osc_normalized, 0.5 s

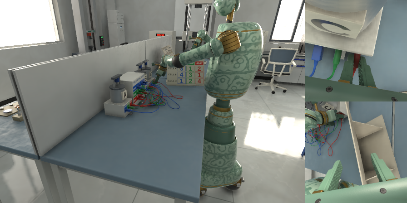R 308 -371 270, 37 55 -75, 24 -84 -49, 60. L 552 -86 53, 40 -1 -91, 1 -100 1, 12. Base. Camera 132 1314 499, 28 -87 -40, -95 -31 1

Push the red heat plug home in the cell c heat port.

[0.000, 0.000, 0.000, 0.000, 0.000, 0.000, -0.09, -0.050, -0.003, -0.001, 0.000, 0.000, 0.000, 1.00, 0.003, 0.000, 0.000]
